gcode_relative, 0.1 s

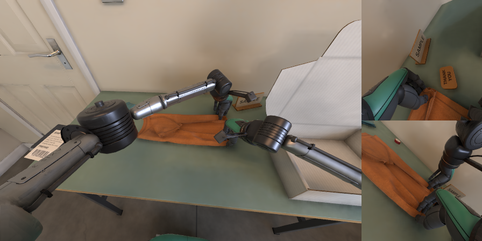R 491 -126 17, 9 0 -100, 98 18 9, 7, tips 15 34 125, 21 55 126, 4 57 125, -13 54 122, -28 58 109. L 630 -120 16, -8 4 -100, -86 49 9, 10, tips 15 -33 125, 21 -59 125, 4 -56 126, -13 -56 122, -28 -58 109. Base. Head 7 33. Camera 177 10 426, 70 9 -71, 11 -99 -2

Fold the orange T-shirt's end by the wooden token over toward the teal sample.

T1 G91 G1 X0.0 Y0.0 Z0.0 A0.0 B0.0 C0.0 S0.0
T1 M100 (thumb) 0.1 1.2 0.1
T1 M100 (middle) 0.0 -1.4 0.0
T1 M100 (ring) -0.8 -1.8 0.1
T1 M100 (little) -0.1 -1.8 0.0
T2 G91 G1 X0.0 Y0.0 Z0.0 A0.0 B0.0 C0.0 S0.0
T2 M100 (thumb) 0.0 -1.0 -0.8
T2 M100 (index) 0.0 1.4 0.0
T2 M100 (middle) 0.0 1.5 0.0
T2 M100 (ring) 0.0 1.7 0.1
T2 M100 (little) 0.0 1.5 0.0
